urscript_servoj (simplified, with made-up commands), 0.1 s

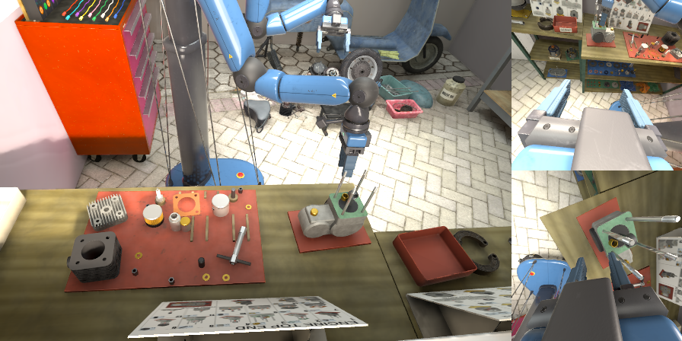R joints 2 24 83 -10 -98 -26, 606 -274 189, 14 -18 -97, 36 -91 22, 43. L joints 30 -6 126 63 -111 -68, 408 190 307, 33 -77 -54, -92 -39 0, 94. Torso joints 804. Base. Camera 587 -961 803, -24 65 -72, 90 43 8
right: servoj([0.0366, 0.4127, 1.4494, -0.1803, -1.7074, -0.4612])
right: rq_move(138)
left: servoj([0.5220, -0.1051, 2.1934, 1.1012, -1.9343, -1.1785])
left: rq_move(0)
set_torso([0.804])
set_base([0.000, 0.000, 0.0000])

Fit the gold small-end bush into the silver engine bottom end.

right: servoj([0.1015, 0.4999, 1.3412, -0.0401, -1.7990, -0.6695])
